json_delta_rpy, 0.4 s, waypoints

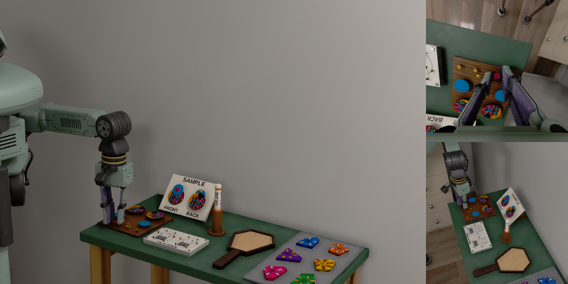R 505 -100 33, 0 0 -100, -27 96 0, 20. Camera -756 -1289 757, 78 55 -29, 58 -81 3

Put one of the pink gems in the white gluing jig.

{"arm": {"grip": 0.08}}
